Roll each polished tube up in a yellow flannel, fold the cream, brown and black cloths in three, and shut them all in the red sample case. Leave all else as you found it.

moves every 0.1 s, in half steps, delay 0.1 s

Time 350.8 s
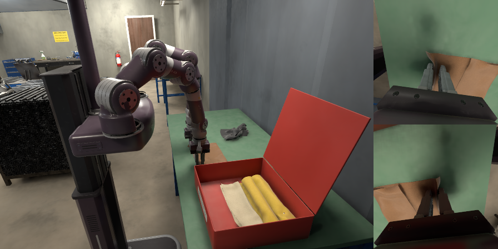C524 R506656476499600500401499487019e489535456 L499656518500600500599500512018e495529516

L497502499500500500500
hold
R496504495501500502500 L497502497
hold
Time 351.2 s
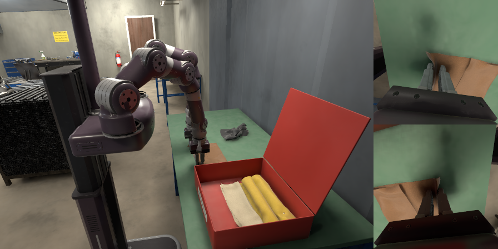C524 R506656476499600500401499487016e488535456 L499656518500600500599500512018e495529516

hold
R496504495499500503503
hold
hold
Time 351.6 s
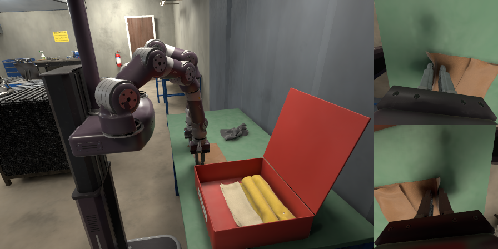C524 R506656476499600500401499487019e489535456 L499656518500600500599500512018e495529516

R497504497500500500497
hold
hold
hold
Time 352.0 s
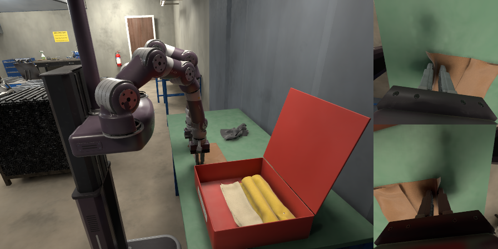C524 R506656476499600500401499487016e489535456 L499656518500600500599500513018e495529516

hold
hold
R496504495501500502503
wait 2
R499504496498500501497
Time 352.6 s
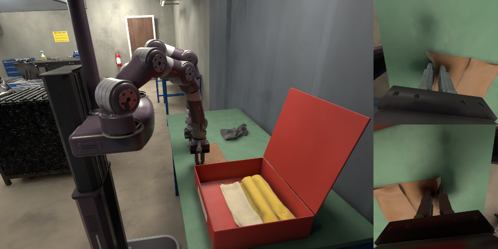C524 R506656476499600500401499488019e489535456 L499656518500600500599500513018e495529516

hold
hold
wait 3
R497504497501500502503
R497504497501500502503
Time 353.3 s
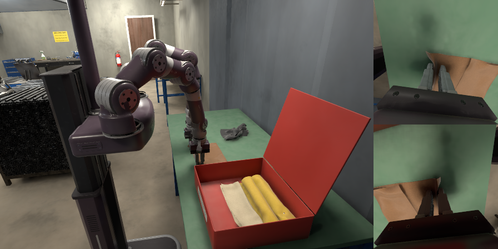C524 R506656476499600500401499488016e489535456 L499656518500600500599500513018e495529516

hold
R497504497500500500497
hold
hold
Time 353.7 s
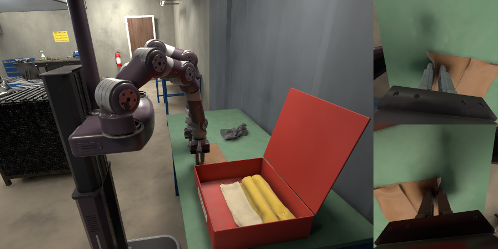C524 R506656476499600500401499488016e489535456 L499656518500600500599500513018e495529516

hold
hold
R496504495499500503493 L497502497498500501492
hold
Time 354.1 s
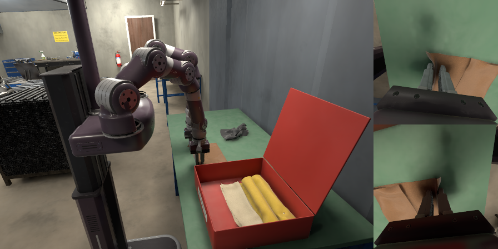C524 R506656476500600500401500488009e488535456 L499656518500600500599500513018e495529516

R496504495501500502497 L497502499501500502492
hold
R499504496500500500497 L497502497
L497502497500500500496
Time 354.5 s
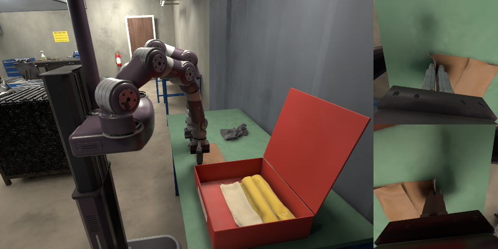C524 R506656476499600500401499488003e489535456 L499656518500600500599500512010e495529516

hold
L497502499500500500497
hold
hold
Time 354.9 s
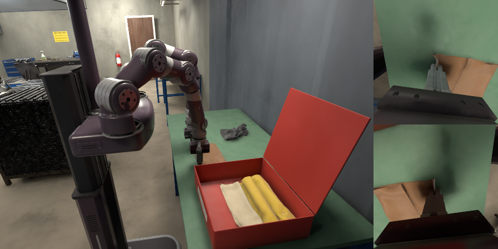C524 R506656476499600500401499488003e489535456 L499656518500600500599500513003e494529516

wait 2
R501494497 L501492497
R503482497 L504480499
R506472498 L506472500
R506470498499500498500 L506472498
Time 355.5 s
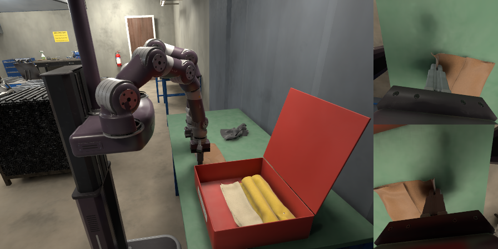C524 R507654476499600500401499488003e489533456 L500654518500600500599500513003e494528516

R511472500 L510474498
R515474500 L515474500
R518476501 L518476501
R520478501 L522478502
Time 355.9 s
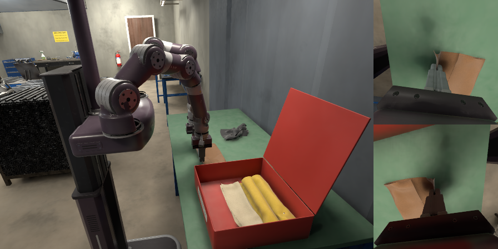C524 R510648476500600500401500488003e489529455 L503648519500600500599500513003e494523515

R527480502501500502500 L527480502
R531482503500500504500 L531482503499500503500
R534486504500500504500 L535484501500500504500
R536488503500500504500 L536488503500500504500
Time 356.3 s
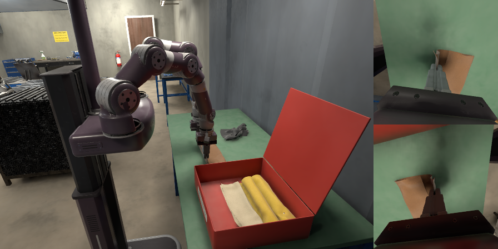C524 R516644477498600500401498488003e491527453 L509644520499600499599501512003e494520515

R534494504500500506500 L534494504500500506500
R531502503500500506500 L534502504499500507500
R531508503499500507500 L533508502499500507500
R531510503499500507500 L533510502499500507500
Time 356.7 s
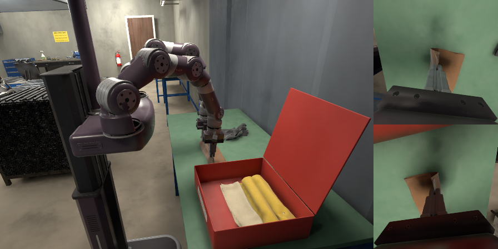C524 R523644478493600499401493488003e496530452 L516644521494600499599506512003e496521514

R527512502499500509500 L529512502501500508500
R522514502501500508500 L522514500501500508500
R520514501501500508500 L517514500499500507500
R518516501499500509500 L518514501499500507500
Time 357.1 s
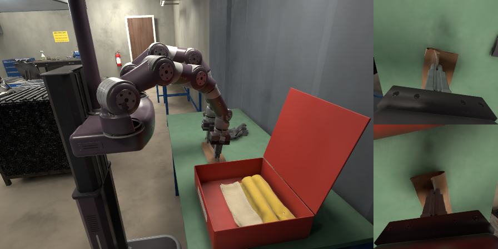C524 R529647479487599498402486488003e500538451 L522647521488599498598513512003e500527514

R518522501499500509500 L520520503500500511500e529536503
R520526501500500511500 L520526501500500511500e531544503
R513518499 L510520498499500507500
hold
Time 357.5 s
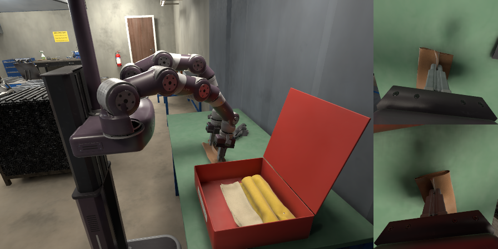C524 R534652479479598498403479488003e502549449 L526652522480598497597520512003e504534514

R497496499500500500500
hold
hold
L500498500501500502500
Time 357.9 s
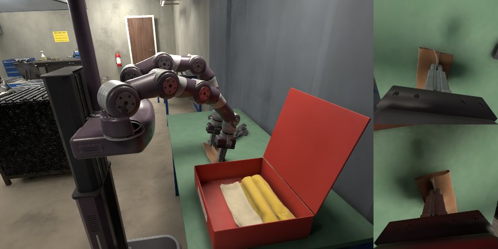C524 R533652480479598497403479488003e503552449 L526652522480598497597520512003e505535514

hold
L499498498
R499498496
hold
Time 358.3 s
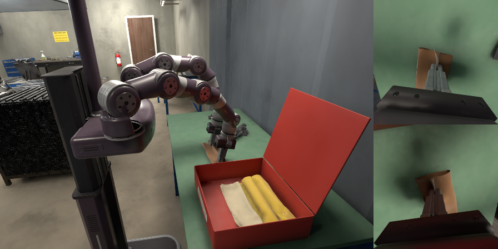C524 R534652480479598497403479488003e503552449 L527652522479598497597521512003e505536514

hold
hold
R497498499500500500517 L499498498500500500517
hold
hold
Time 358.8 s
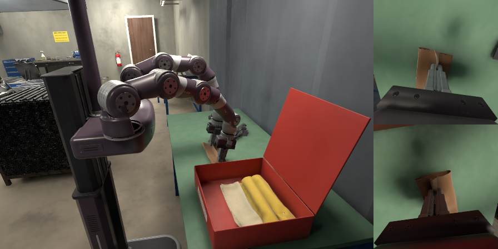C524 R534652479479598497403479488020e503552449 L527652522479598497597521512014e505536514

hold
R499498496
hold
hold
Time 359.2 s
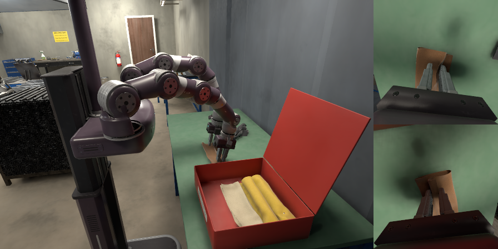C524 R534652480479598497403479488020e503552449 L527652522479598497597521512020e505536514

hold
hold
hold
R497496497
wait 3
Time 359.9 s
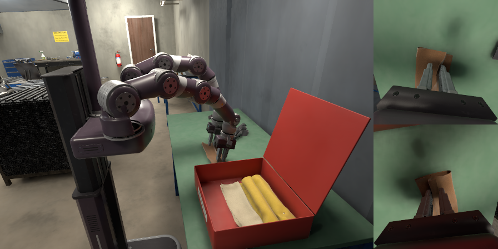C524 R534652479479598497403479488020e503551449 L527652522479598497597521512020e505536514

R509486501 L510486498
R520474503 L522474500501500497500
R524474501501500493500e516472507 L526474500501500493500
R523480499502500488500e510470503 L524480501502500488500
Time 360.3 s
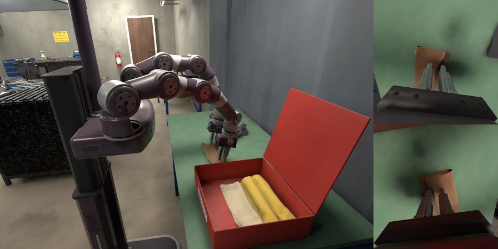C524 R536650480479598497403479488020e504550449 L529650522480598497597520512020e505535514

R522482500503500486500 L522482502501500487500
R520484501501500487500 L520484501501500487500
R511490500501500491500 L511490500
L504496499501500497500
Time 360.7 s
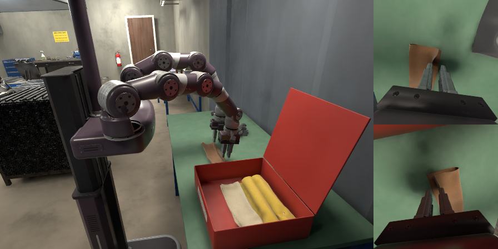C524 R541646480488599499402487487020e505544450 L534646523489599498599511512020e504531514

hold
hold
R499494496499514496529 L497494497501486497528
R496490495500530494500 L495490498502472495500
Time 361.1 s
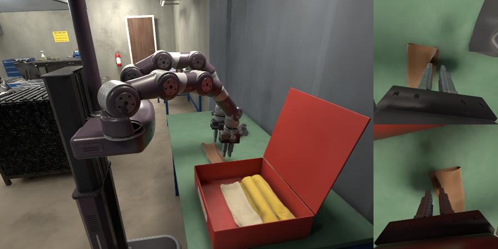C524 R542646481489599499401489487020e505544450 L535646523490599499599510512020e504531514

R494488496499536492500 L493486499503464492500
R493488494499536492500 L493486499503464492500
R494486496500536494500 L496486500503464492500
R494488496500536494500 L496488500504464494500
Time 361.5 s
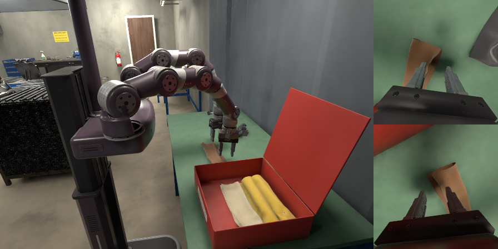C524 R541644480494600500401494511049e504538450 L534644523495600499594505535048e503527514

R494488496497536493500 L493488499502464495500
R493488494498534494500 L493488499502466495500
R489492494499536496500 L491492499502464495500
R487496494499538498500 L486496497501462497500
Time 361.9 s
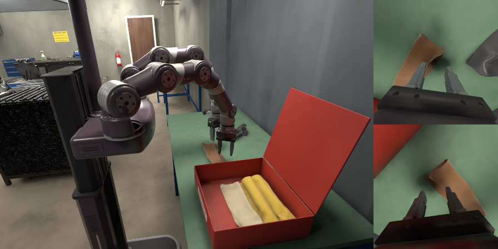C524 R540642480499600500407499536049e503533451 L533642523500600500581500558048e502523514

R483500496500538500500 L483500496500462500500
R483500496500538500500 L483500496501462502500
R483500496500538500500 L483498496500462500500
R485498495500536500500 L483498496500464500500
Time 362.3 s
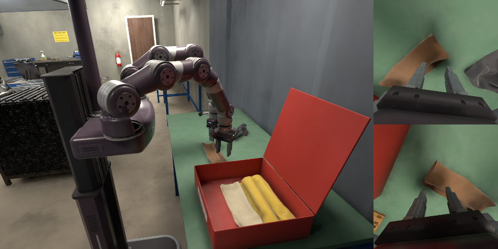C524 R537642479500600500421500561049e502531451 L530642523500600500562500578048e501522514

R483498494500536500500 L483498496500464500500
R483500496500538500500 L483500496500462500500
R488504496500536500500 L488502496500464500500
R492506497500534500500 L490506497501466502500
